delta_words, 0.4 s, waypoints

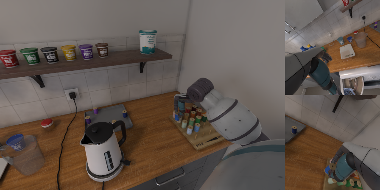R 212 503 614, -1 100 0, -12 0 99, 11, tips 21 37 153, 24 81 155, 9 56 79. L -604 305 -72, 0 100 0, 64 0 -77, 119, tips 21 14 152, 30 -130 154, 6 -130 154. Base. Head -39 32. Camera 631, 0 52 85, 100 0 0

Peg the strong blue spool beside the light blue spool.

R right 110 up 1 near 8 cw 15 tipright 1 close 11t503509498i501491498m500500499 L right 0 tipaway 0 B500500500 E501500
